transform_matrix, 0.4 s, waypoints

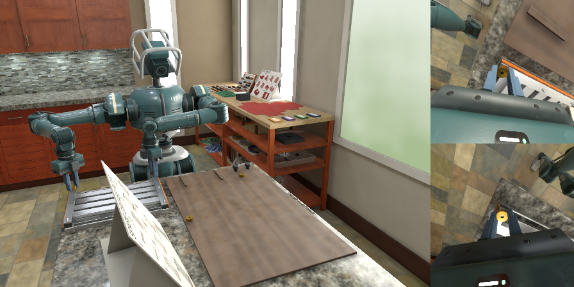R 362 -421 969, 0 0 -100, -64 77 0, 22. L 368 -102 969, 0 0 -100, 97 25 0, 22. Base. Camera 1627 -255 1524, -89 31 -33, 34 94 -3
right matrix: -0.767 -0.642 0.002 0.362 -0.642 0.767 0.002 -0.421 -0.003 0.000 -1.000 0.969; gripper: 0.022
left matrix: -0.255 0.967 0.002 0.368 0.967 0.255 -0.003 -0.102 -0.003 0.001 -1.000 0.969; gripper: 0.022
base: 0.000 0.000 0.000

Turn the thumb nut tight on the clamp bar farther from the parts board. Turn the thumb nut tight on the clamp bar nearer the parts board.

right matrix: -0.767 -0.642 0.002 0.362 -0.642 0.767 0.001 -0.421 -0.003 0.000 -1.000 0.969; gripper: 0.034
left matrix: -0.256 0.967 0.002 0.368 0.967 0.256 -0.003 -0.102 -0.003 0.001 -1.000 0.971; gripper: 0.035
